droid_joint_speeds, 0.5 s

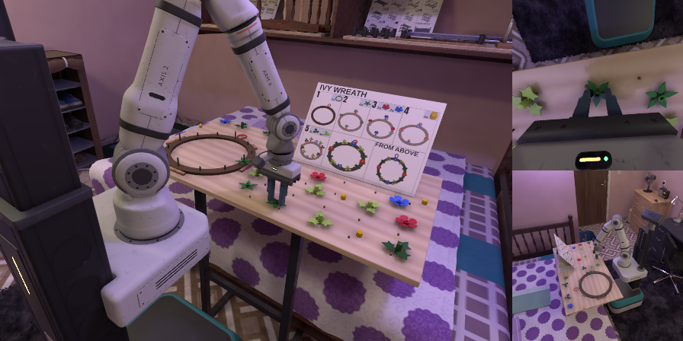R joints 37 15 138 -1 27 -31, 333 -206 37, 0 0 -100, 9 100 0, 27. Torso joints 375. Base. Camera -304 -523 506, 75 46 -47, 54 -84 4

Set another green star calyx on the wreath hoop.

[0.00, -0.01, 0.01, 0.02, -0.02, -0.02, 0.94, 0.000, 0.000, 0.000, 0.000]
